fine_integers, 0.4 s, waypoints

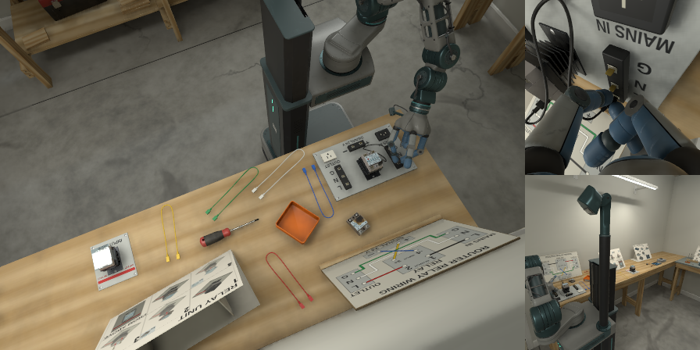R 62 -439 901, -49 -56 -67, 76 -65 -2, 0, tips 0 -12 159, -24 0 98, 0 6 153, -126 0 136. Base. Camera -474 -755 1996, 8 38 -92, 93 -37 -7
6239,-43942,90054,23577,11091,-10684,0,0,-1227,15887,-2353,0,9849,0,638,15307,-12618,0,13577,0,0,0

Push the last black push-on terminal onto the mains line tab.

6067,-44083,90487,23598,11091,-10650,0,0,-743,15615,-2358,0,9883,0,-310,14768,-12599,0,13594,-6,0,-5
